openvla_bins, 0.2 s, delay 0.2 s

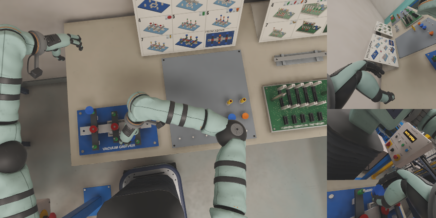R -119 101 913, 1 17 98, -66 74 -12, 21, tips 13 22 104, 21 56 106, 4 56 105. L -296 -181 789, 0 17 99, -79 61 -10, 50, tips 13 -8 105, 20 -71 106, 5 -71 106. Base. Camera 1042, 0 -17 -99

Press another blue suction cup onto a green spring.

91 137 127 128 127 123 20 128 128 128 128 128 128 128 128 128 128 128 128 128 128 128 158 128 128 128 128 128 128 128 128 128 128 128 128
